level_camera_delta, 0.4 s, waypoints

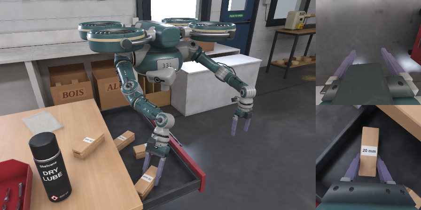R -36 604 552, -26 87 -43, -86 0 51, 45. L 431 634 903, 0 100 0, -90 0 -43, 80. Camera 1412, 0 46 89, 100 1 0

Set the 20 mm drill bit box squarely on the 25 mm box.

R499476512499501500490 L500500500
